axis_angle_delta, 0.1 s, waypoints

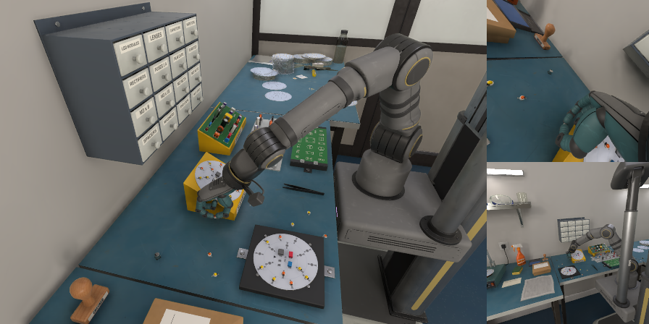R 482 302 28, 0 0 -100, 99 15 0, 0, tips 15 28 91, 16 44 92, 5 36 59. Base. Camera 325 704 488, 18 -80 -58, -97 -22 1

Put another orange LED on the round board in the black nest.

position: -9.6 4.8 1.0; rotation: 0.00 0.00 1.00 22.1; thumb: 0.1 0.2 -0.1; index: 0.1 -0.2 -0.2; middle: 0.0 0.0 0.0
base: 0.0 -0.1 0.0
